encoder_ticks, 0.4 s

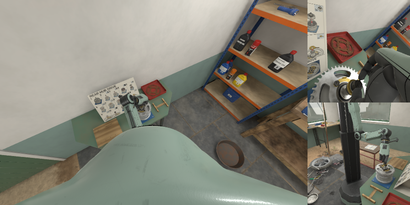R joints -20 7 104 -32 -91 55, 578 74 198, -1 0 -100, 74 -67 0, 14, tips 23 32 128, 23 77 131, 8 53 76, -14 51 68. Torso joints 827. Base. Head -3 58. Camera 97 -4 992, 53 -3 -85, -5 -100 0
1821,2130,3226,1682,1008,2679,14,23,32,128,23,77,131,8,53,76,-14,51,68,827,0,0,2048,2012,2709

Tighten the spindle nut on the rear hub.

1914,2072,3295,1893,1168,2285,12,23,34,128,23,79,131,8,51,86,-14,48,77,827,0,0,2048,2013,2708
